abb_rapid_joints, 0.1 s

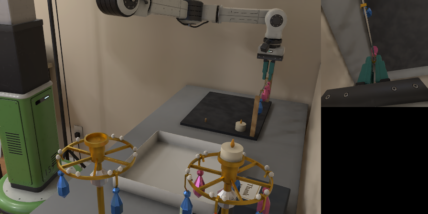R joints -67 79 86 65 -78 -89 -79, 839 302 979, 0 0 -100, -99 15 0, 11. Torso joints 484. Base. Camera 759 -1019 1367, -24 89 -39, 96 27 1
MoveAbsJ [-66.5,78.7,85.5,65.1,-77.9,-89.3,-79.4], vmax, fine, tool0;
g_MoveTo 11.2;
Set_torso [483.9];
Set_base [0.0,0.0,0.0];

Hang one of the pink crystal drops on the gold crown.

MoveAbsJ [-67.7,78.8,85.5,66.8,-78.0,-89.6,-79.9], vmax, fine, tool0;
g_MoveTo 8.1;
